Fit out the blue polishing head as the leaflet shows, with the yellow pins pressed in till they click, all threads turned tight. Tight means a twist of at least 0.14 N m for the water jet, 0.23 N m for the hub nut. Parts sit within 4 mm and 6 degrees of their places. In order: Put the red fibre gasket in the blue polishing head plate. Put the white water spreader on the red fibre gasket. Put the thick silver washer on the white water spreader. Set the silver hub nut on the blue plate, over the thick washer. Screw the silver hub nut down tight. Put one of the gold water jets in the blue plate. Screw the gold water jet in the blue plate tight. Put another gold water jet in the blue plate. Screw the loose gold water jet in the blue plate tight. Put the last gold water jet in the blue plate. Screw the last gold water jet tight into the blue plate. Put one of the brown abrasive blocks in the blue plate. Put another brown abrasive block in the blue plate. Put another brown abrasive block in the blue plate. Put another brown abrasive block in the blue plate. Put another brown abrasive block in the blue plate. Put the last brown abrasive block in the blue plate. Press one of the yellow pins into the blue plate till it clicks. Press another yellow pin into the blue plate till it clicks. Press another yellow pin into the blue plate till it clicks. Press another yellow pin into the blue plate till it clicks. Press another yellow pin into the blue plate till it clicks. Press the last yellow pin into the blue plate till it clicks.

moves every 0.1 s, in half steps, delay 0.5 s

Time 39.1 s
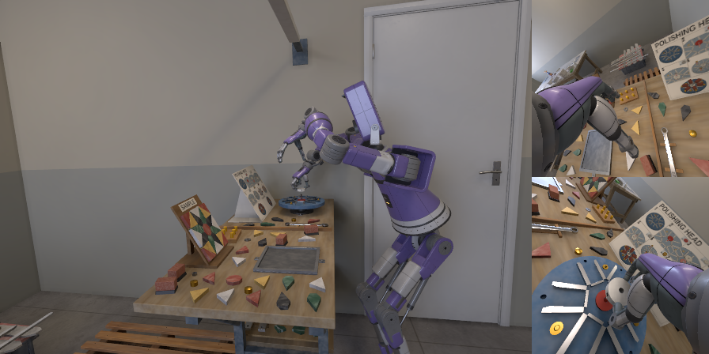C508 R545586700500600500409500459030t516516607i516578609m506545563r490543555e632510734 L528530618500600500599500516096t515512623i521394624m504394625r487393622e564517556

R499502504
R499504504
R500508500
R500512500
R500512500
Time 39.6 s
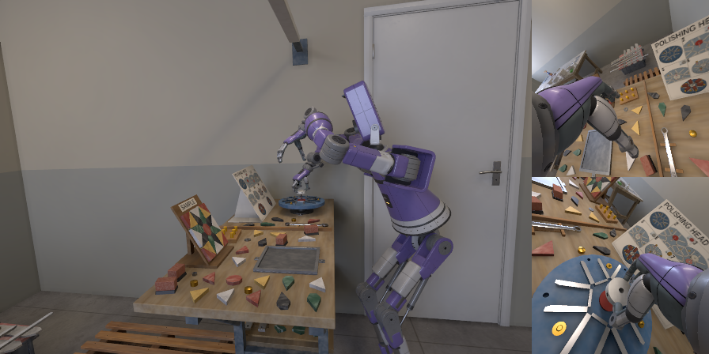C508 R545587700500600500409500459030t516516607i516578609m506545563r490543555e631511735 L528530618500600500599500516096t515512623i521394624m504394625r487393622e564517556

R500512500
R500512500
R500512500
R500512500
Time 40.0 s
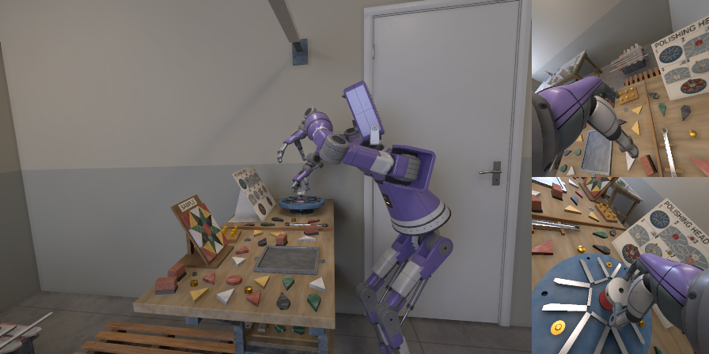C508 R545589700500600500409500459030t516516607i516578609m506545563r490543555e630511735 L528530618500600500599500516096t515512623i521394624m504394625r487393622e564517556

R500512500
R500512500
R500510500
R500510500
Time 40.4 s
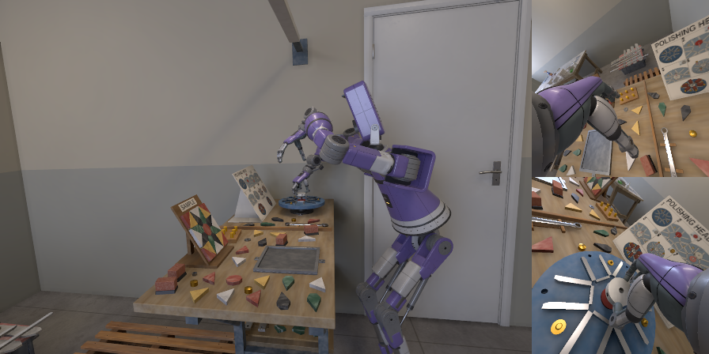C508 R545592700500600500409500459030t516516607i516578609m506545563r490543555e629512735 L528530618500600500599500516096t515512623i521394624m504394625r487393622e564517556

R500512500
R500500500
hold
hold
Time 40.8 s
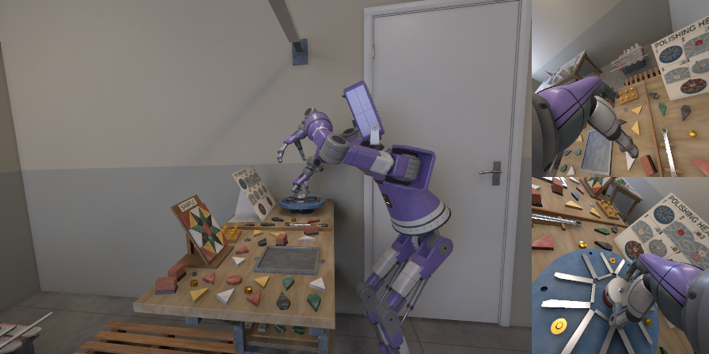C508 R545594700500600499409500459030t516516607i516578609m506545563r490543555e628512735 L528530618500600500599500516096t515512623i521394624m504394625r487393622e564517556

hold
hold
hold
Rt501504500i500496500
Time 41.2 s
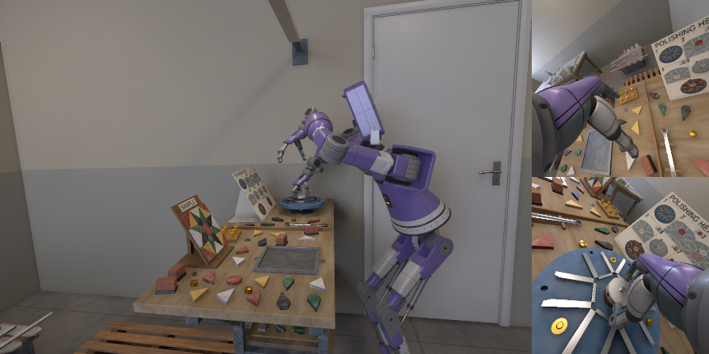C508 R545594700500600500409500459030t516516607i516578608m506545563r490543555e628512735 L528530618500600500599500516096t515512623i521394624m504394625r487393622e564517556

R500498500t500501500i500499500
Rt500499500i500500501
Ri500501502
Rt499498501i499502504
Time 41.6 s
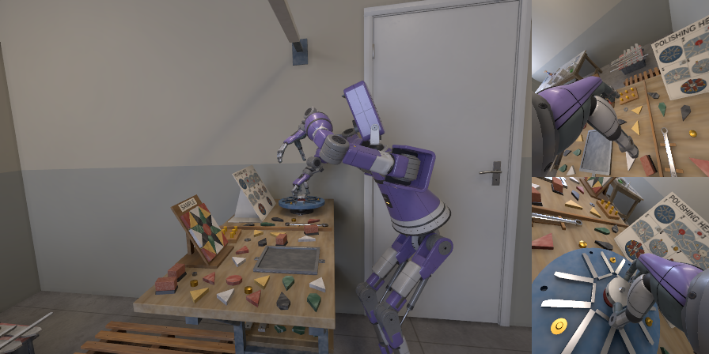C508 R545594700500600500409500459030t516516607i516578608m506545563r490543555e628512735 L528530618500600500599500516096t515512623i521394624m504394625r487393622e564517556

Rt499497502i500502504
Rt499494506i500505508m500500502r500499502
Rt499494509i500505507m500499506r500499505
Rt500496507i500503504m500498507r500497506
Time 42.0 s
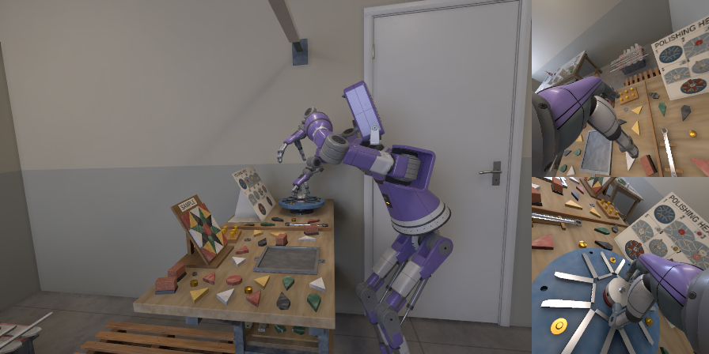C508 R545594700500600500409500459032t516515608i516579610m506545563r490543555e628512735 L528530618500600500599500516096t515512623i521394624m504394625r487393622e564517556

Ri500501501m500499507r500498506
Rt500499502m500500505r500499505
Rr500500504
Rm500500502
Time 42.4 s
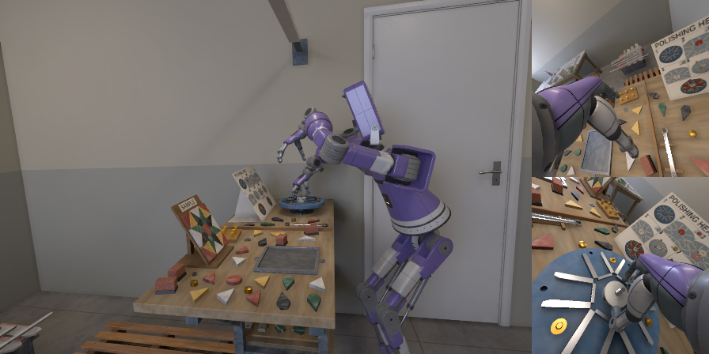C508 R545594700500600500409500459041t515509614i515585619m506544565r490542558e628512735 L528530618500600500599500516096t515512623i521394624m504394625r487393622e564517556

hold
R500496500
R500482500
R500466500
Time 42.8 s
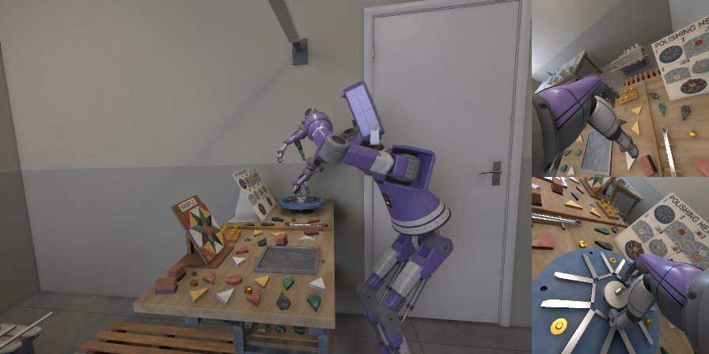C508 R545594700500600500409500459043t515507619i515586620m506543573r490540565e628512735 L528530618500600500599500516096t515512623i521394624m504394625r487393622e564517556

R501454498
R501452498
R500458500
R499470502
R500484500
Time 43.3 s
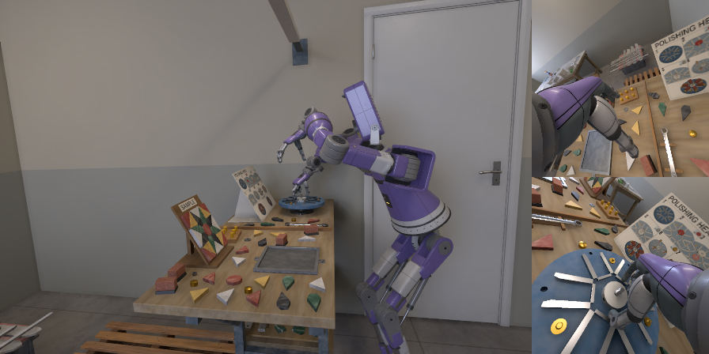C508 R545592700500600500409500459043t515507619i515586620m506543574r490540566e630511735 L528530618500600500599500516096t515512623i521394624m504394625r487393622e564517556

hold
R500500500
hold
hold
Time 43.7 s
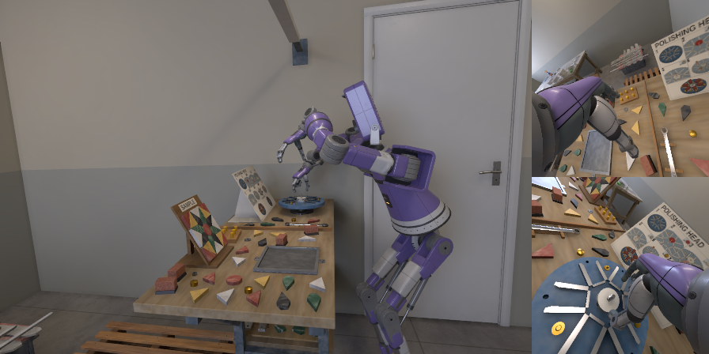C508 R545582700500600500409500459043t515507619i515586620m506543574r490540566e633510734 L528530618500600500599500516096t515512623i521394624m504394625r487393622e564517556

hold
B500501500
B501503500
B502506500
B504510500
B505514500
B506517500
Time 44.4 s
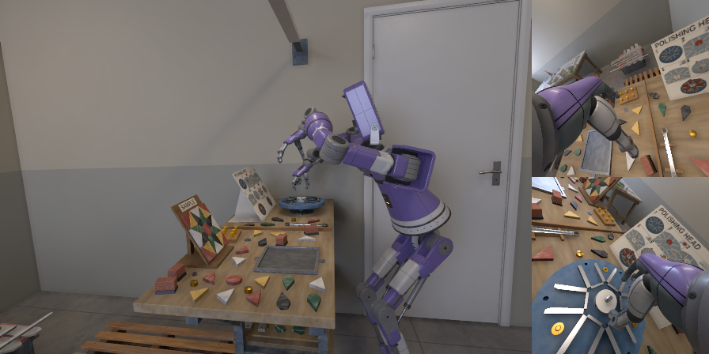C508 R545581700500600500409500459043t515507619i515586620m506543574r490540566e633510734 L528530618500600500599500516096t515512623i521394624m504394625r487393622e564517556

B507520499
B508523499
B509525499
B510528500
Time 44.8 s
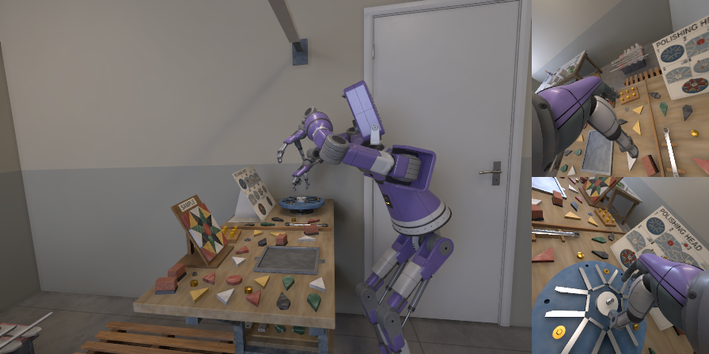C508 R545581697500600499409500459043t515507619i515586620m506543574r490540566e633510730 L527530615500600500599500516096t515512623i521394624m504394625r487393622e564517552

B511530500
B511532500
B512535499
B513537499
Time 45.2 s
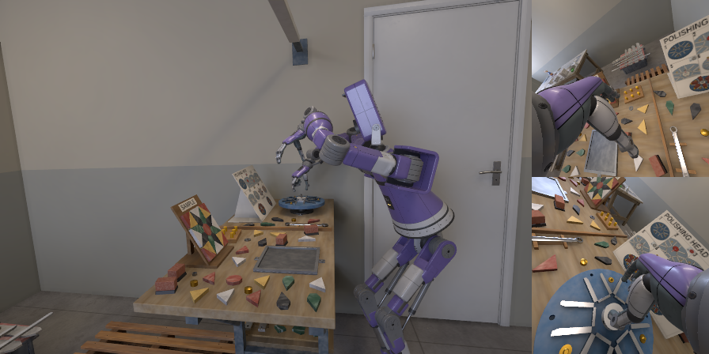C508 R543581688500600499409500459043t515507619i515586620m506543574r490540566e631510720 L526530606500600500599500515096t515512623i521394624m504394625r487393622e562517543

B514538499
B514538500
B514540500
B514541499
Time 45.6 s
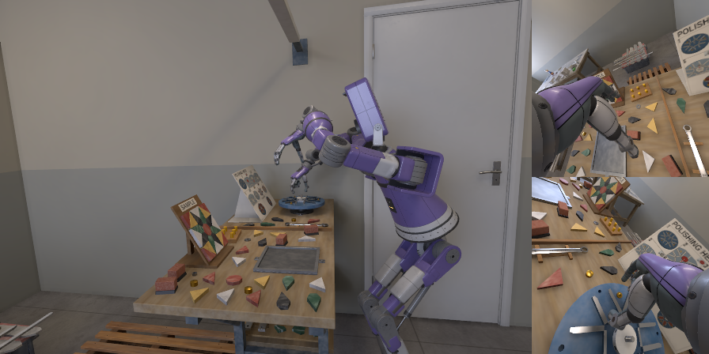C508 R541581675500600499409500459043t515507619i515586620m506543574r490540566e629510706 L523530593500600500599500515096t515512623i521394624m504394625r487393622e559517529

B515541499
B515540499
B514540500
B514540499
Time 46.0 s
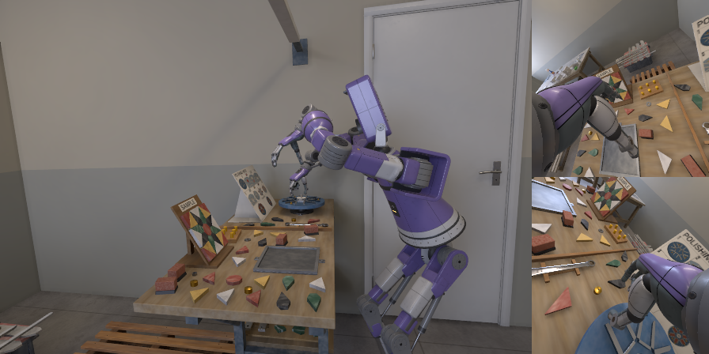C508 R537581658500600500409500459043t515507619i515586620m506543574r490540566e625510689 L520530576500600500599500515096t515512623i521394624m504394625r487393622e556517512

B513539499
B513537499
B513536500
B513534500
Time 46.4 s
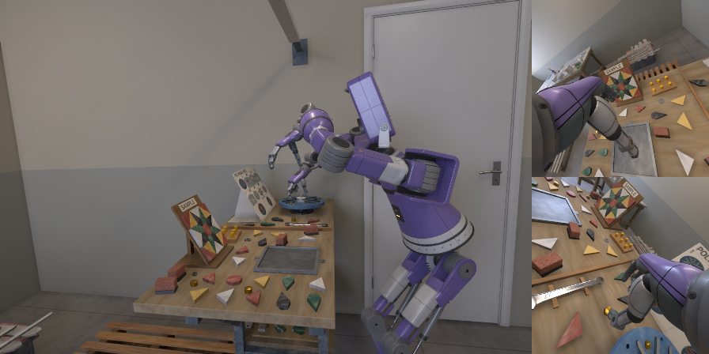C508 R534581641500600500409500459043t515507619i515586620m506543574r490540566e622510671 L516530559500600500599500515096t515512623i521394624m504394625r487393622e552517494

B511532500
B510530499
B510528499
B509525499
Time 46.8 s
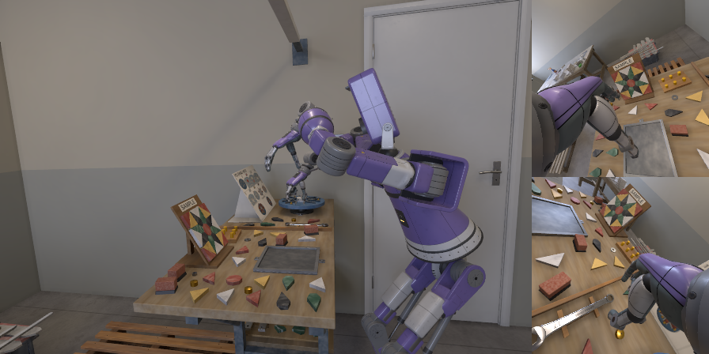C508 R531581624500600500409500460043t515507619i515586620m506543574r490540566e619510655 L513530542500600500599500515096t515512623i521394624m504394625r487393622e549517478

B508522500
B507519500
B506516500
B504513500
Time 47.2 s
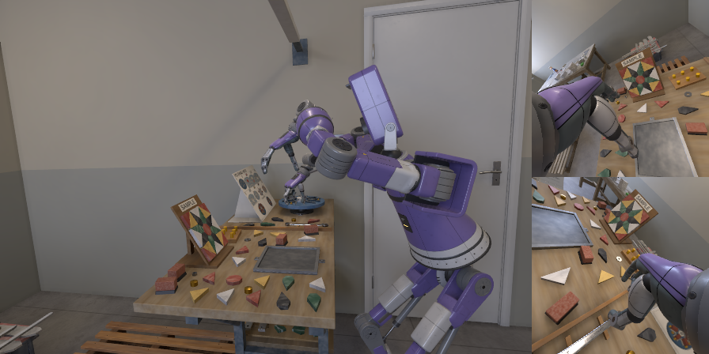C508 R529581610500600500409500460043t515507619i515586620m506543574r490540566e617510641 L510530528500600500599500515096t515512623i521394624m504394625r487393622e546517464

B503509500
B502505500
hold
hold
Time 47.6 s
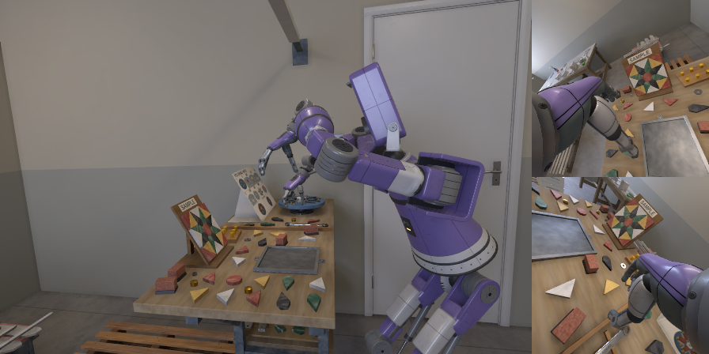C508 R527581601500600500408500460043t515507619i515586620m506543574r490540566e615510633 L508530519500600500599500514096t515512623i521394624m504394625r487393622e544517456

hold
hold
hold
R482506497500518500500t500503497i500498496
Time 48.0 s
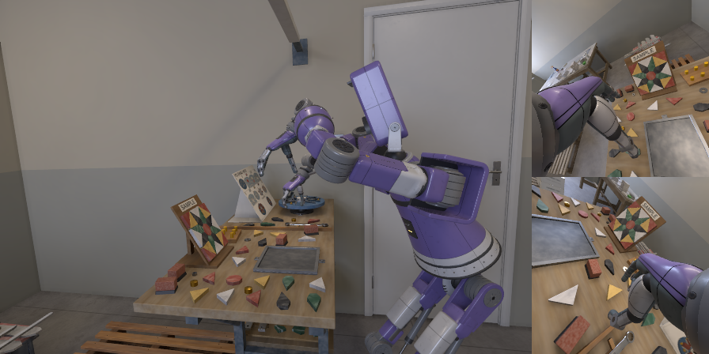C508 R526581597500600500408500460043t515507619i515586620m506543574r490540566e615510630 L508530515500600500599500514096t515512623i521394624m504394625r487393622e544517453

R466512493501536498500t501509488i501492488
R455516488501548498500t501511490i501490491e443498504
R448516488500552500500t500502499i500498500e443546521
R439518489500560503500t500499499i500500498e432586530
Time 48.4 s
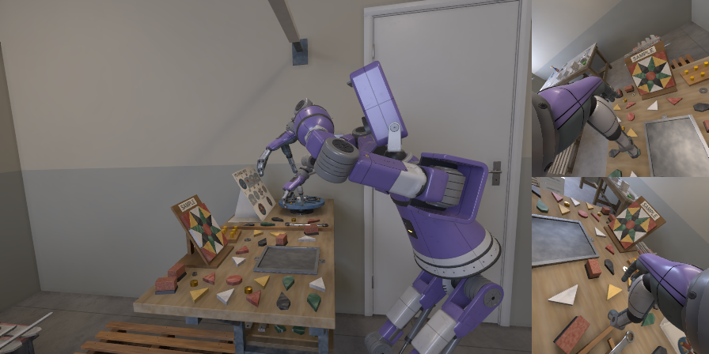C508 R526581598500600500408500460043t515507619i515586620m506543574r490540566e615510630 L508530516500600500599500514096t515512623i521394624m504394625r487393622e544517453

R433520487502566501500t500501497i500499497
R430518488500570503500
R435518491500568503500t501503498i501497499e395688492
R438520491502566501500t501503499e388684461
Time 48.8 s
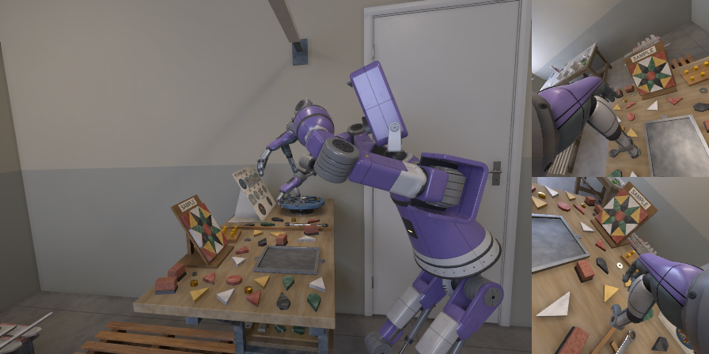C508 R519584596501600500401501485028t516517609i516577610m506543574r490540566e604511631 L508530515500600500599500514096t515512623i521394624m504394625r487393622e544517453

R435522484501568498500t500501500i500499500e379654432
R432522482501570498500t500501500
R429522482503572500500
R432522482503570500500e399530414
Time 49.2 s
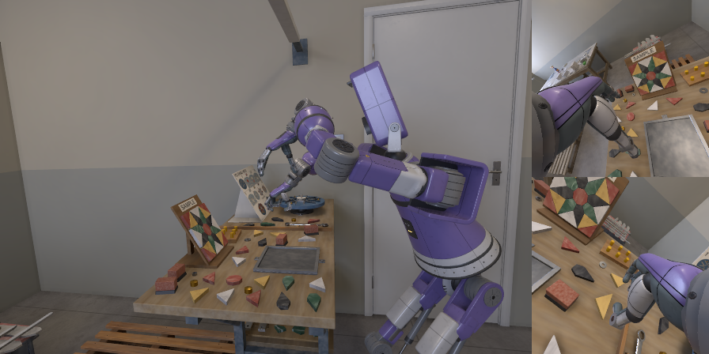C508 R505588593500600500405500531027t516517607i516576608m506543574r490540566e585541634 L508530516500600500599500514096t515512623i521394624m504394625r487393622e544517453

R433524480501568498500e407470434
R434522486503566500500e415442443
R440532492502562501500e427458437
R450544491502552501500e447492433
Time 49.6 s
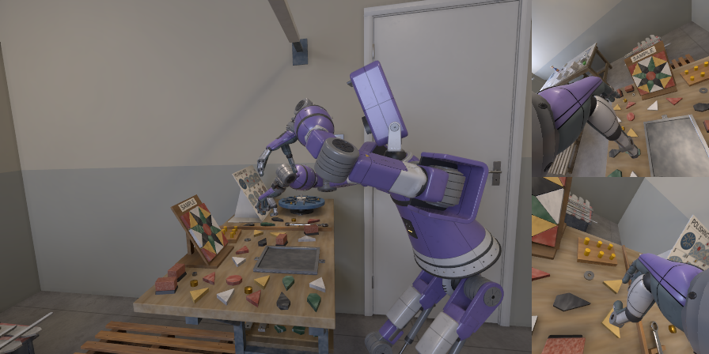C508 R492592591500600499431501572025t516519607i516575608m506543574r490540566e561566618 L508530516500600500599500514096t515512623i521394624m504394625r487393622e544517453

R472548495502530501500e472510453
R490542498500512500500
R500524500499502502500
hold
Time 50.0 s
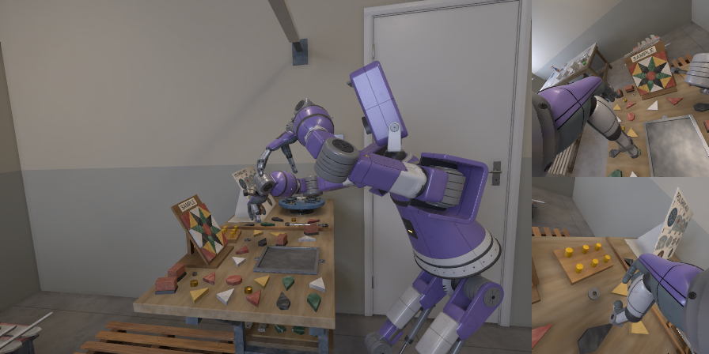C508 R478597587501600500474500597024t516520607i516575608m506543574r490540566e544560604 L508530516500600500599500514096t515512623i521394624m504394625r487393622e544517453

hold
R500502500
R500514500
R500528500
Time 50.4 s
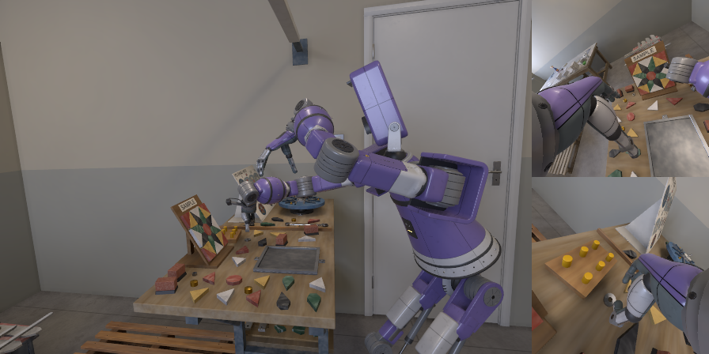C508 R473606586501600500493500600024t516520607i516575608m506543574r490540566e540562598 L508530516500600500599500514096t515512623i521394624m504394625r487393622e544517453

R500538500
R500538500
R502532501
R500526500
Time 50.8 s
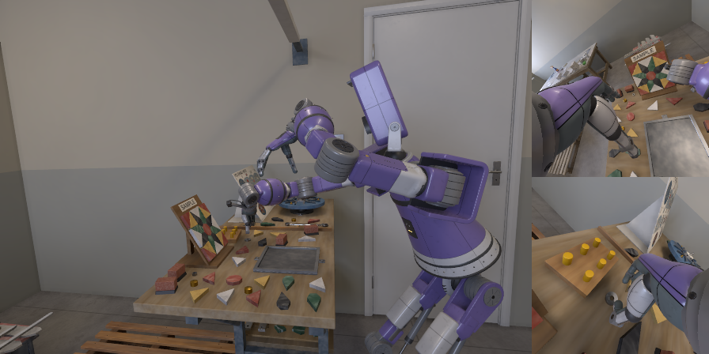C508 R473607586500600500493500600024t516520607i516575608m506543574r490540566e540562598 L508530516500600500599500514096t515512623i521394624m504394625r487393622e544517453

R500516500
hold
hold
Rt500502500i500497500
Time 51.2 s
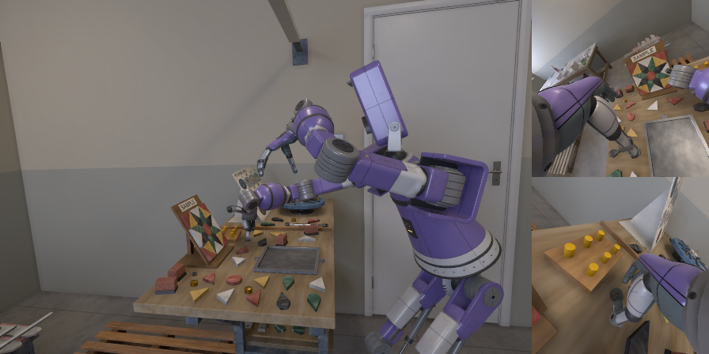C508 R473614586500600500493500600024t516520607i516575608m506543574r490540566e541566597 L508530516500600500599500514096t515512623i521394624m504394625r487393622e544517453

Rt501504500i501495500
hold
Ri501495500
Rt500503499i500495500
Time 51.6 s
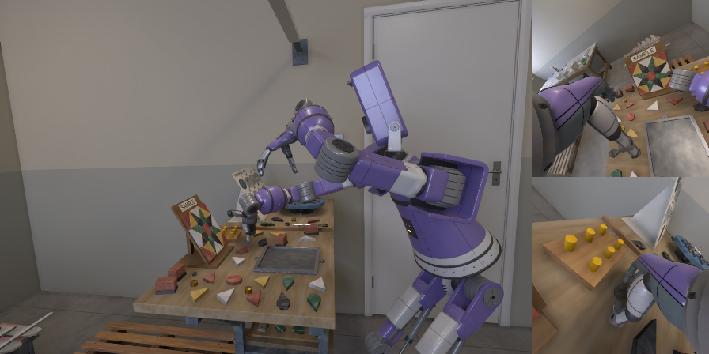C508 R473617586500600500493500600024t516520607i516574608m506543574r490540566e541566597 L508530516500600500599500514096t515512623i521394624m504394625r487393622e544517453

Ri500495500
Rt500503500i500495500
Rt500499500i500499500
R500502500t500502499i500497499m500500499r500500499
Rm500500497r500500498
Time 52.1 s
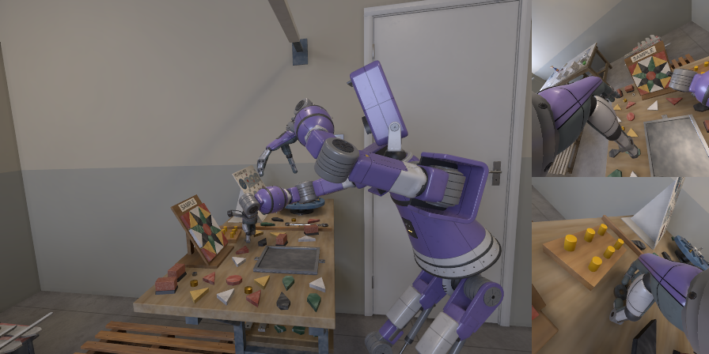C508 R473617586500600500493500600017t517524607i517568607m506543574r490540566e541566597 L508530516500600500599500514096t515512623i521394624m504394625r487393622e544517453

Rt501504499i501496499r500500497
Rt500504499i501495498m500500497r500500497
R500504500i501494498m500500497r500500497
Rt499504498m500500497
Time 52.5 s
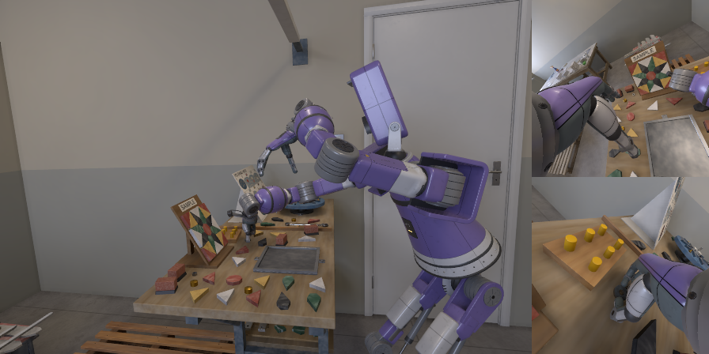C508 R473617586500600500493500600015t517525606i517566608m506543574r490540566e541566597 L508530516500600500599500514096t515512623i521394624m504394625r487393622e544517453

Rt499505498i501493497m500500497r500501498
hold
Rt499506498i501491497m500500497r500501497
hold
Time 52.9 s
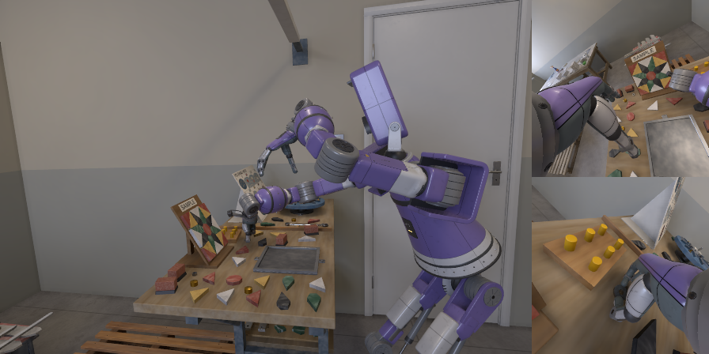C508 R473617586500600500493500600013t518526606i518566608m506543570r490540562e541566597 L508530516500600500599500514096t515512623i521394624m504394625r487393622e544517453

R500500500
R500496500i502491496m500501498r500501498
R500492500
R500486500t499504498i501494497
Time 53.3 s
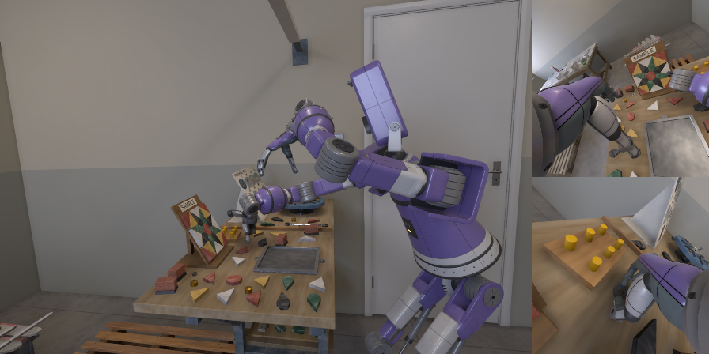C508 R473617586500600500493500600013t518526606i517566608m506543566r490541559e541566597 L508530516500600500599500514096t515512623i521394624m504394625r487393622e544517453

R500482500m500501499r500501499
R499476502
R499460502
R500442503
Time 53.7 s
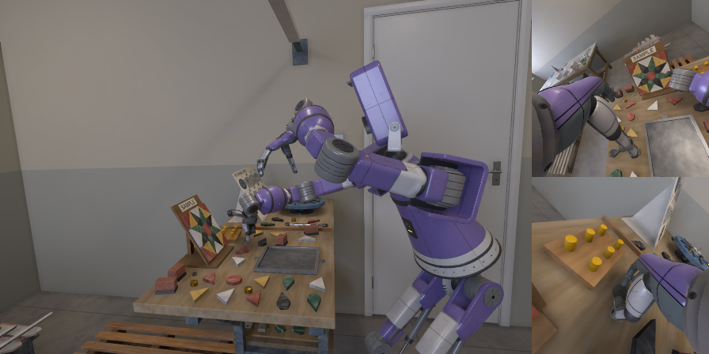C508 R473616586500600500492500600013t518527607i518565608m506544564r490542556e541566597 L508530516500600500599500514096t515512623i521394624m504394625r487393622e544517453

R510428514500502500500e499460522
R520424531500506500500e507434542
R539442562500512500500e528432564
R560464589500516500500t500504498i501493497e550454575
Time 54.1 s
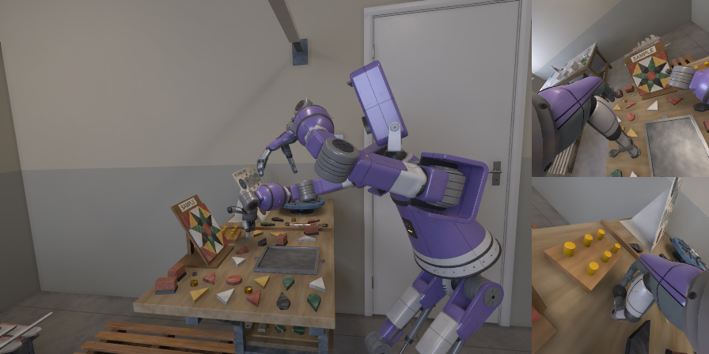C508 R473611586500600500493500600013t517527607i517565608m506545563r490543556e541564597 L508530516500600500599500514096t515512623i521394624m504394625r487393622e544517453

R570474606498518499500t500505498e568466580
R570476606498518499500t500506497i502492496e568470570
R570474606501520498500e571474562
R567474603501520498500
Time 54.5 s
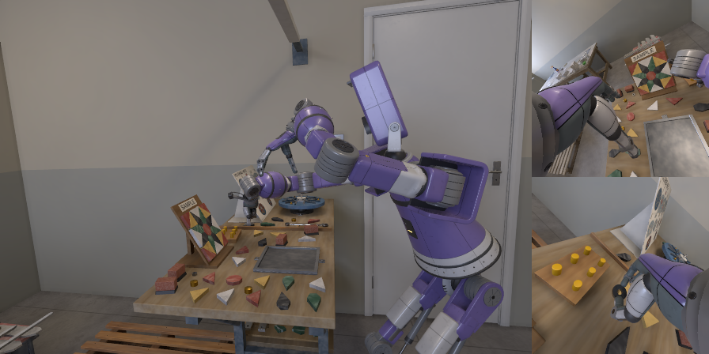C508 R477596593499600500497500600013t517527607i517565608m506545563r490543556e543553605 L508530515500600500599500514096t515512623i521394624m504394625r487393622e544517453

R569474607501520498500
R570476608500518500500
R570476606500518500500
R570476606500518500500
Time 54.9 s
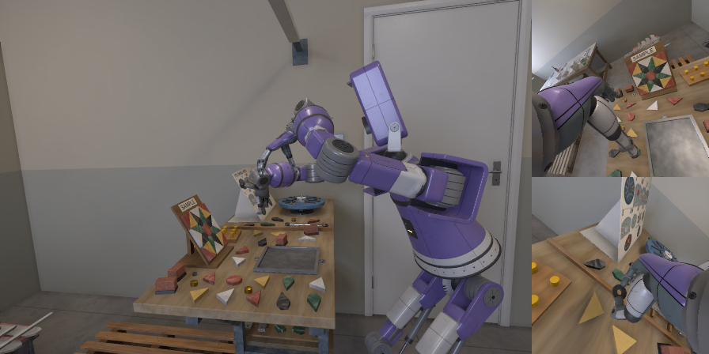C508 R491591615500600500510500600013t517527607i518565608m506545563r490543556e557547621 L508530516500600500599500514096t515512623i521394624m504394625r487393622e544517453

R567480603501518498500
R568482604501520498500
R570486608500520500500
R570490606500518500500
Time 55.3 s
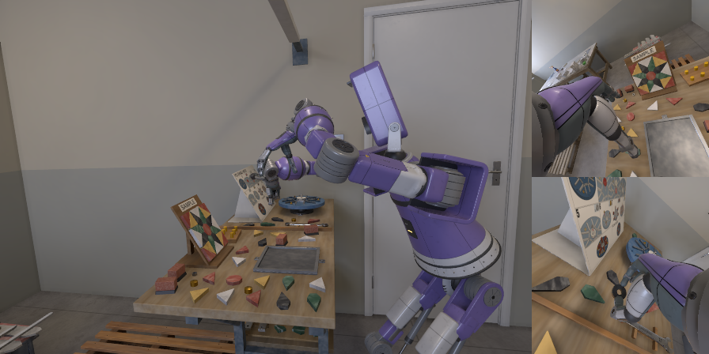C508 R506586638500600500524500597013t517527607i518565608m506545563r490543556e573543630 L508530516500600500599500514096t515512623i521394624m504394625r487393622e544517453

R572494607500520500500
R570498606501520498500
R569500607503518500500
R568500604502518501500
